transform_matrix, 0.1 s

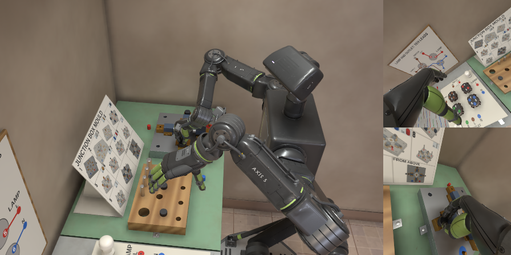R 405 -198 96, 1 1 -100, 67 -74 0, 10, tips 13 36 122, 23 60 124, 6 63 124, -9 41 58, -21 41 52. L 351 390 471, 0 0 -100, -100 0 0, 96, tips 15 12 123, 21 -106 124, 4 -106 125, -13 -107 122, -28 -104 102. Base. Camera 278 1019 1173, 6 -77 -63, -99 -10 3
right matrix: 0.738 0.674 0.006 0.405 0.674 -0.738 0.007 -0.198 0.009 -0.002 -1.000 0.096; gripper: 0.010; thumb: 0.013 0.036 0.122; index: 0.023 0.060 0.124; middle: 0.006 0.063 0.124; ring: -0.009 0.041 0.058; little: -0.021 0.041 0.052
left matrix: 0.000 -1.000 -0.002 0.351 -1.000 0.000 -0.002 0.390 0.002 0.002 -1.000 0.471; gripper: 0.096; thumb: 0.015 0.012 0.123; index: 0.021 -0.106 0.124; middle: 0.004 -0.106 0.125; ring: -0.013 -0.107 0.122; little: -0.028 -0.104 0.102
base: 0.000 0.000 0.000

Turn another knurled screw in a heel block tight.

right matrix: 0.966 0.257 0.002 0.405 0.257 -0.966 -0.004 -0.198 0.001 0.005 -1.000 0.093; gripper: 0.000; thumb: 0.016 0.041 0.121; index: 0.023 0.059 0.124; middle: 0.006 0.060 0.123; ring: -0.010 0.041 0.056
left matrix: 0.001 -1.000 -0.002 0.352 -1.000 -0.001 -0.002 0.390 0.002 0.002 -1.000 0.471
